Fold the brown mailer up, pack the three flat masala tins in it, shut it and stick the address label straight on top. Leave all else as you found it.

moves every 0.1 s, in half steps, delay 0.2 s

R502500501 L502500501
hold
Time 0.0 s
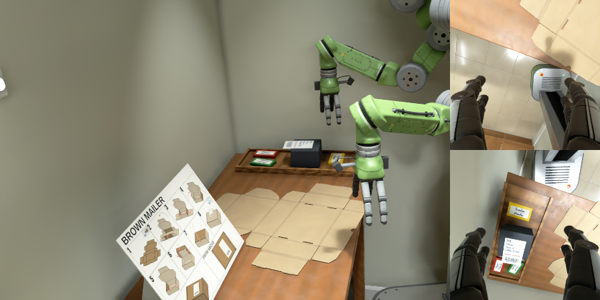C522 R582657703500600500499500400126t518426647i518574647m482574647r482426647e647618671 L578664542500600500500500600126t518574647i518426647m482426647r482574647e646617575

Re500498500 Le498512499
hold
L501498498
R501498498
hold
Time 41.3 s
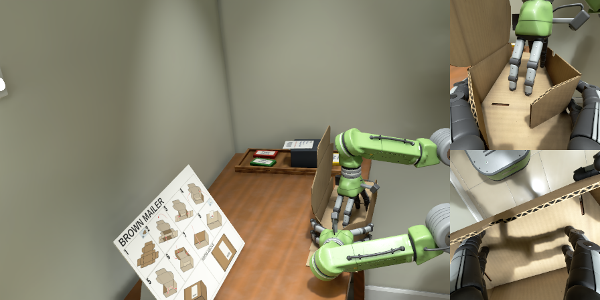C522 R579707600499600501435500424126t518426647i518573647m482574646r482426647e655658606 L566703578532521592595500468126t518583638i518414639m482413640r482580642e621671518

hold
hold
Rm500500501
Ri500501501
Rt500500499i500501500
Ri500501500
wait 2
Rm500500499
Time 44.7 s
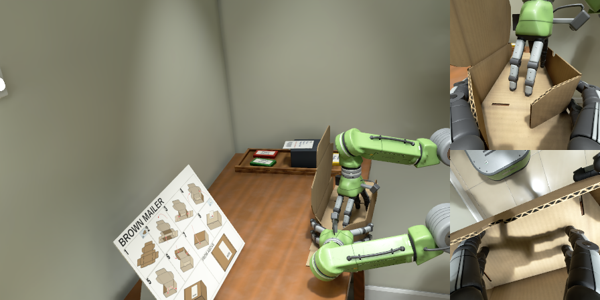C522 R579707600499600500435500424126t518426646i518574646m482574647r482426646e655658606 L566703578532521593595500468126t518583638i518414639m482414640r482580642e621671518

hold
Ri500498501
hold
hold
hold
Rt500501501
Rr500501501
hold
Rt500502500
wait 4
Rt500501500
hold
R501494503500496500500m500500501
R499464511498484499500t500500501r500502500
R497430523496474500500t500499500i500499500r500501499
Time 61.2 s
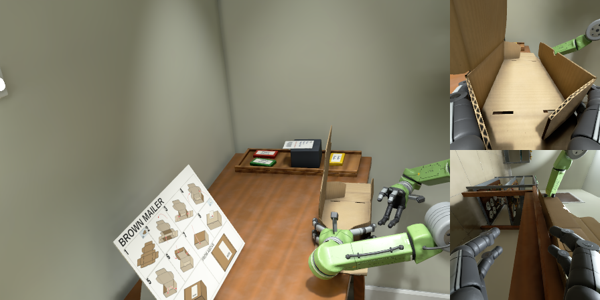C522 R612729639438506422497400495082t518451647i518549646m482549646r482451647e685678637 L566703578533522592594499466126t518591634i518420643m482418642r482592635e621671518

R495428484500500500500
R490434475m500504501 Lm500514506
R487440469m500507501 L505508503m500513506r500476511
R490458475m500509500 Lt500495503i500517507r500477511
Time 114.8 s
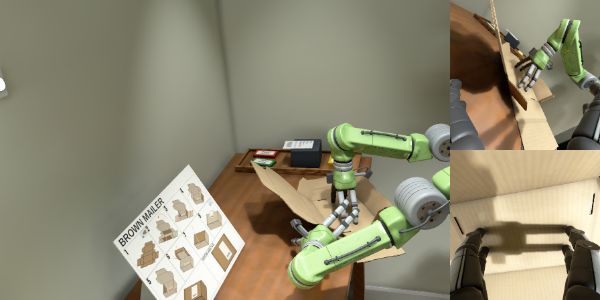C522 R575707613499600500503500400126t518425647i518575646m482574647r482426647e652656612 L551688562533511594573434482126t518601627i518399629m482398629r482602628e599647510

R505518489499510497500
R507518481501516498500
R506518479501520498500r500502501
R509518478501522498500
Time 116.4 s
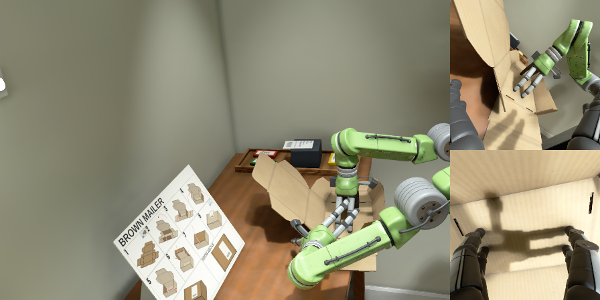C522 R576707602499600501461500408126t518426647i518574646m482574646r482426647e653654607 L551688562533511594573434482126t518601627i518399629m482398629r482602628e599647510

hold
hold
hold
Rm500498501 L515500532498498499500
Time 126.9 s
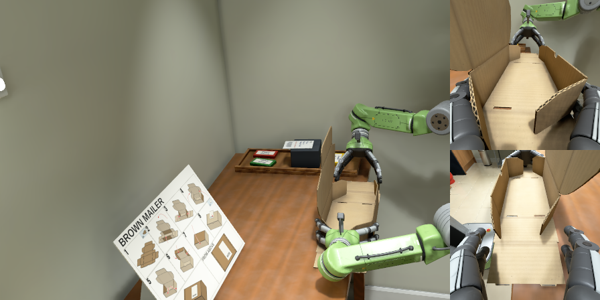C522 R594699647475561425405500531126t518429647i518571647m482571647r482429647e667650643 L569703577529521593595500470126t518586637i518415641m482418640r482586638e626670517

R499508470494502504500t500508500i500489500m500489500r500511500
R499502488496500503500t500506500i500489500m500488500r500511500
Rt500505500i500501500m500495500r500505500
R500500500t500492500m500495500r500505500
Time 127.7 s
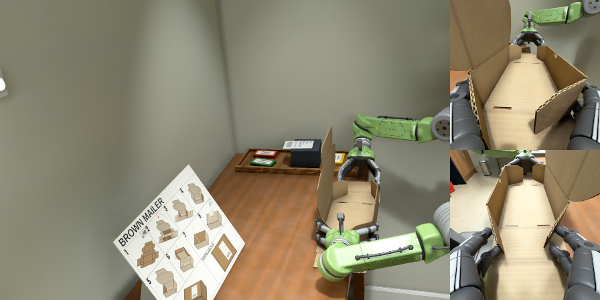C522 R593701641473556422405500533101t518439647i518556647m482549647r482450647e668653640 L569703577529521593595500470126t518586637i518415641m482418640r482586638e626670517

R499500497t500507499i500490499m500493499r500508499
Rt500507499i500490499m500494499r500507499
Rt500508499i500489499m500493499r500507499
R501498498t500508499i500488499m500493499r500507499
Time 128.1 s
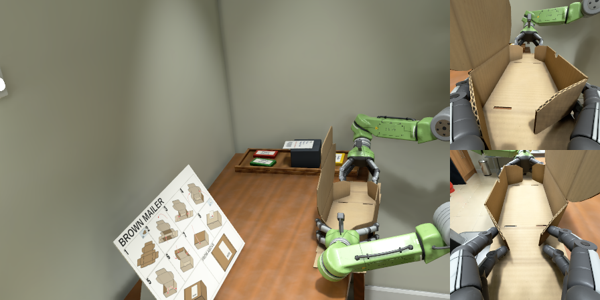C522 R593701641473556422406500533078t518450647i518544646m482537646r482462646e668653640 L569703577529521593595500470126t518586637i518416641m482418640r482586638e626670517

Rt500508499i500488499m500493499r500507499
Rt500508500i500489500m500493500r500507500
Rt500505500i500493500m500497500r500503500
Rt500501500i500496500m500501501r500499501
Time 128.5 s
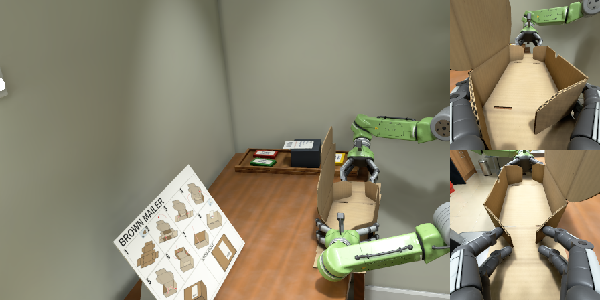C522 R593701641473556422406500533062t518458646i518536646m482529645r482470645e668653640 L569703577529521593595500470126t518586637i518416641m482418640r482586638e626670517

Rt500499500i500499500m500504501r500497501
Rt500498500r500496501
Ri500501500m500503500r500496500
Rt500498500m500503500
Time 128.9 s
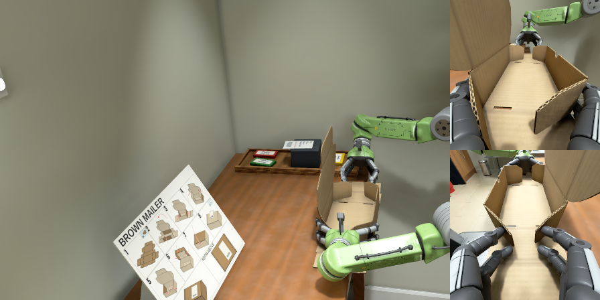C522 R593701641473556422406500533061t518458646i518535646m482531646r482469646e668653640 L569703577529521593595500470126t518586637i518416641m482418640r482586638e626670517

hold
Rt500502500i500498500m500499500r500501500
hold
R498500495t500501500i500499500m500499500r500501500
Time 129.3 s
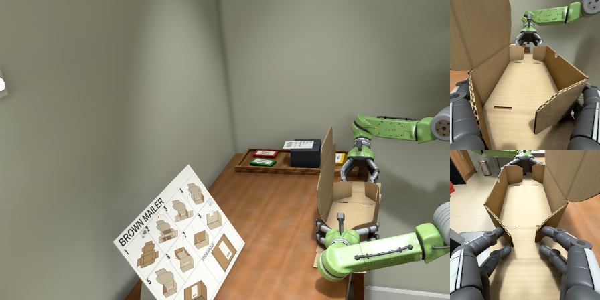C522 R593701641473556422405500533063t518457646i518536646m482533646r482467646e668653640 L569703577529521593595500470126t518586637i518416641m482418640r482586638e626670517

R496500487t500499500i500501500m500501500r500499500
R493498479t500498500m500502500r500498500
R492498476t500497500i500502500m500503500r500497500
R492498476t500497500i500503500m500504500r500496500
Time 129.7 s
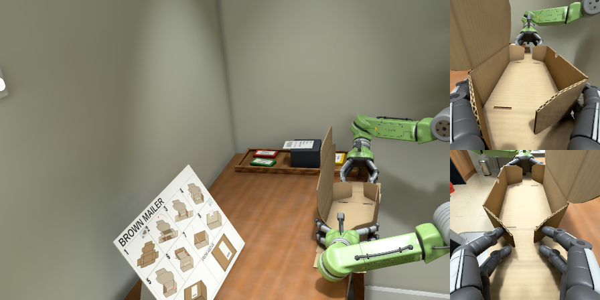C522 R592701639473556422405500533064t518457646i518537646m482533646r482467646e668653639 L569703577529521593595500470126t518586637i518415641m482418640r482586638e626670517

R492498476t500496500i500503500m500504500r500496500
R493500474t500493500i500510500m500510500r500490500
R492500476t500493500i500511500m500511500r500490500
R492498476500502500500t500494500i500512500
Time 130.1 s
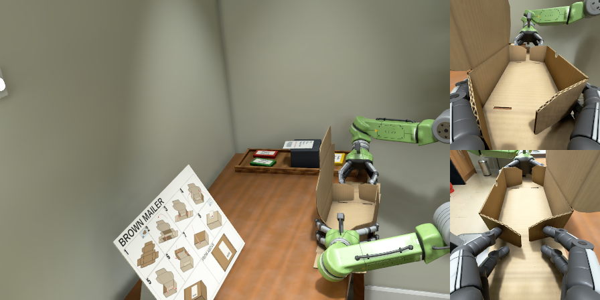C522 R590701634473556422405500533071t518452646i518539646m482538646r482462646e668654637 L569703577529521593595500470126t518586637i518415640m482418640r482586638e626670517

R493498474i500509500
R496500478
hold
R498498495t501499501
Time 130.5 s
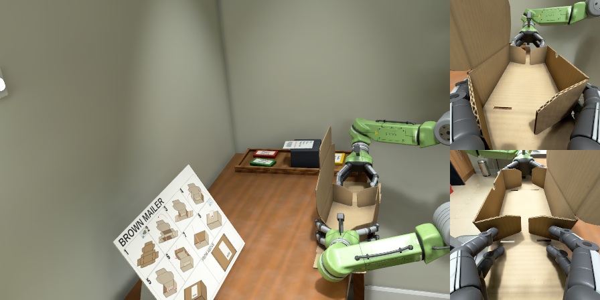C522 R589701630472556422406500533085t518448646i518549646m482546646r482454646e668655635 L569703577529521593595500470126t518586637i518415640m482418640r482587638e626670517

Rt501504501i500501501
Rt500507500i500495500m500495500r500504500
Rt500511500i500488500m500489500r500511500
Rt500514499i500481499m500482499r500518499
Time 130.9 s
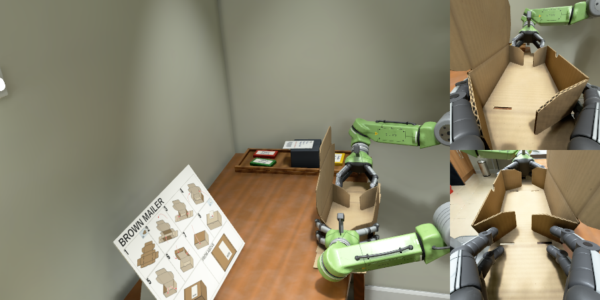C522 R588701629472556422406500533082t518451647i518549647m482546646r482455646e668655635 L569703577529521593595500470126t518586637i518415640m482418640r482587638e626670517

Rt500499500i500502500m500504500r500496500 Lm500510504r500486506
Rt500494500 Li500504502
Rt500490500
Rt500493500
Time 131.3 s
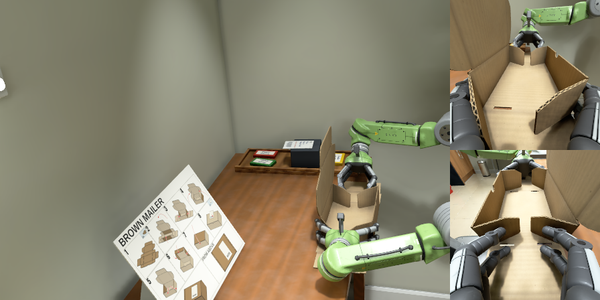C522 R588701629472556422406500533069t518457647i518542647m482541647r482459646e668655635 L569703577529521593595500470126t518586637i518415640m482418640r482586638e626670517

hold
Rt500496500i500504500
Ri500505500
hold
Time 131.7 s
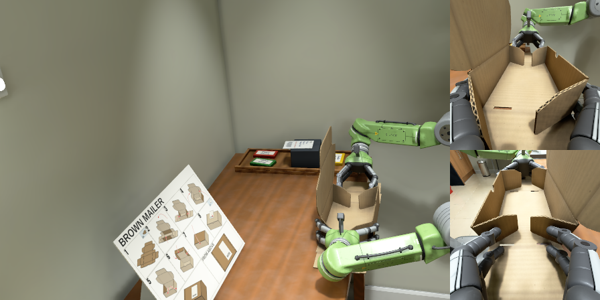C522 R588701629472556422406500533075t518453647i518544646m482546646r482454646e668655635 L569703577529521593595500470126t518586637i518415641m482418640r482586638e626670517

Ri500506500
hold
R500500496t501498500
R496500485
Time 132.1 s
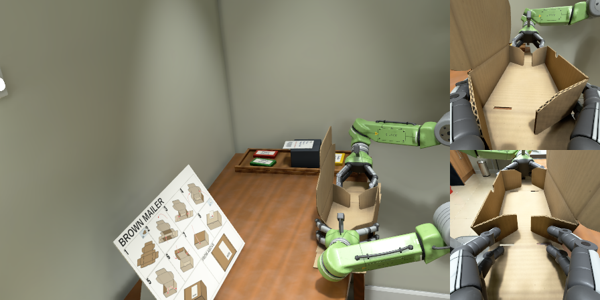C522 R588701629472556422406500533077t518452646i518546646m482546646r482454646e668655635 L569703577529521593595500470126t518586637i518415641m482418640r482586638e626670517

R492498476i500504500
R490498470t500500501 Lr500486507
R490498470 Lm500511505r500487506
R491498473i500501500
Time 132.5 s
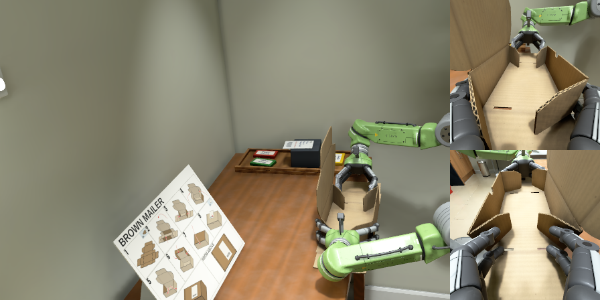C522 R587701626472556422406500533081t519451646i518548646m482546646r482454646e668655633 L569703577529521593595500470126t518586637i518415641m482418640r482586638e626670517

R491498473t500500499
R491500473t500500499i500500501
R491500478t500500499
R497498487i500500501
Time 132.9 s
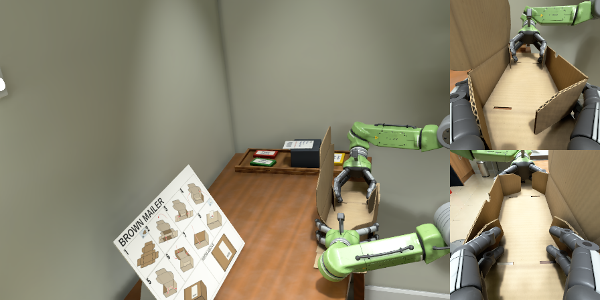C522 R584701619472556422406500533079t519453647i518548647m482546646r482454646e668656630 L569703577529521594596500471126t518586637i518415640m482418640r482586638e626670517

Ri500499500
hold
hold
Rt499500500
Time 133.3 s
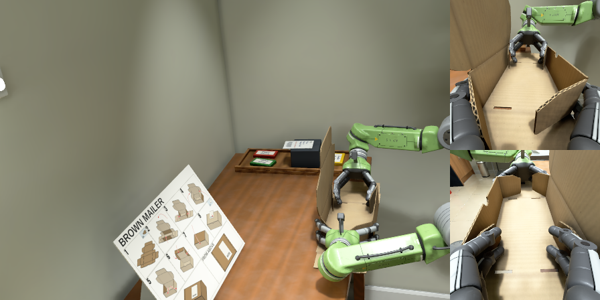C522 R584701618472556422406500533078t519453646i518547647m482546646r482454646e668656630 L569703577529521593596500470126t518586637i518415640m482418640r482586638e626670517

Rt499497500i500503499m500503500r500497500
R503500504
R510500521t500496500i500504499
R523498561
R537496590501498503500
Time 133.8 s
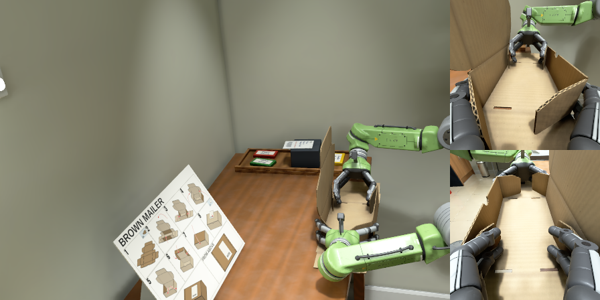C522 R584701619472556422406500533080t518452646i518548647m482548646r482452646e668656630 L569703577529521593596500470126t518586637i518415640m482418640r482586638e626670517

R545494598501498507500t500498501i500503500
R548490582500496513500t500500501i500501500
R549480549501492525500t500501500i500499500
R549476522502490532500
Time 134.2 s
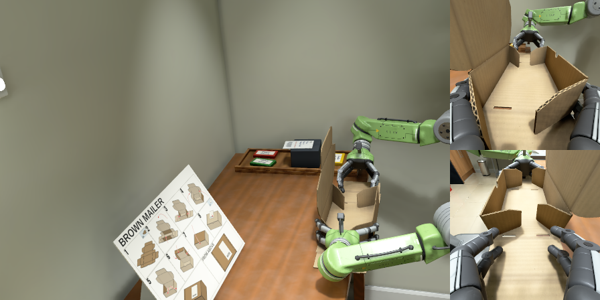C522 R593700639470554421406494532086t518449647i518551646m482549646r482451646e670653639 L569703577529521593595500470126t518586637i518416641m482418640r482586638e626670517

R547482508503490535500
R544492502504492538500t500501500
R539500497504492538500
R537506494504492536500
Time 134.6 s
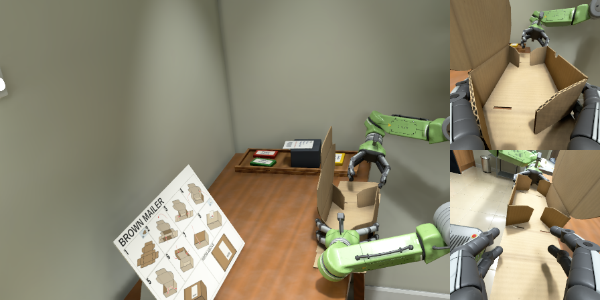C522 R603696642461547420409468526083t518451647i518550646m482549646r482451646e679656636 L569703577529521593595500470126t518586637i518416641m482418640r482586638e626670517

R536512491504492536500
R537516489504492536500e531532478 Le497498501
R537518489506494537500e529530479
R535516488506494537500e526524479 Le497498501
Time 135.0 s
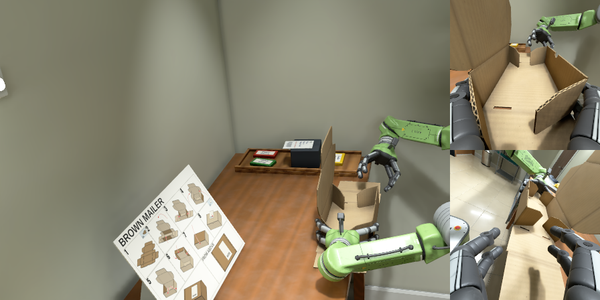C522 R611698641454538420420443519083t518451647i518550646m482549646r482451646e687661631 L569703577529521593595500470126t518586637i518416641m482418640r482586638e626670517

R533516488504494536500
R535518488504494536500
R535518488506492537500
R532518489508494538500
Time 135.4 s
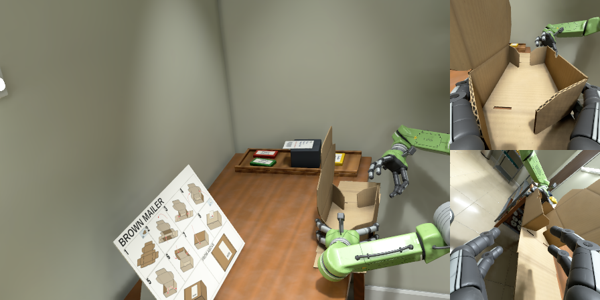C522 R617701639449529419435425514082t518451647i518550646m482549646r482451646e691665628 L569703577529521593595500470126t518586637i518416641m482418640r482586638e626670517

R528522489506496537500
R522528491509496536500
R516536495511498537500
R509542496512500535500
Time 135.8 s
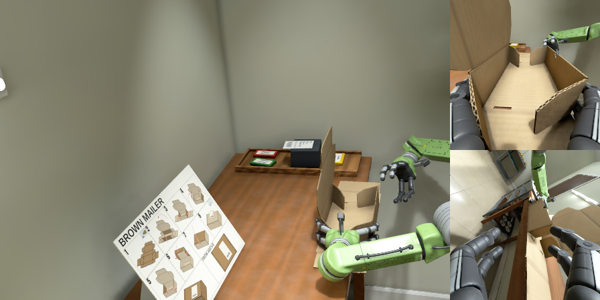C522 R624707636444518419462408506082t518451647i518550646m482549646r482451646e695670624 L569703577529521593595500470126t518586637i518416641m482418640r482586638e626670517

R506546496512500535500
R500556496512502533500
R488572496512502526500
R472576502507502517500
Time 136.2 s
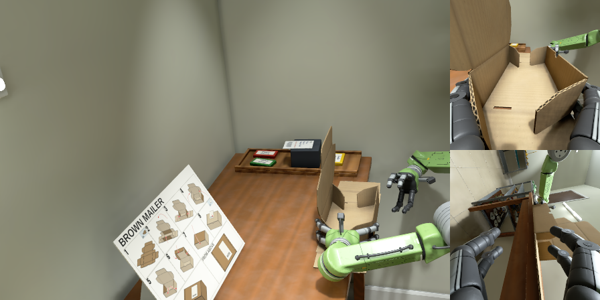C522 R625715636441510420485401499082t518451647i518550646m482549646r482451646e695674625 L569703577529521593595500470126t518586637i518416641m482418640r482586638e626670517

R445558512
R437520518
R461468512
R485434499503502499500
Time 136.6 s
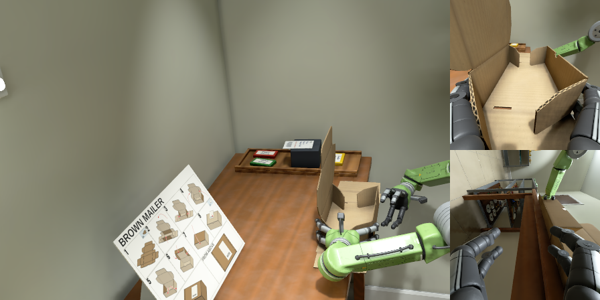C522 R614729638440506420496400496082t518451647i518550646m482549646r482451646e686679636 L569703577529521593596500470126t518586637i518416641m482418640r482586638e626670517

R496426487
R495430479
R489438472m500502500
R489452472
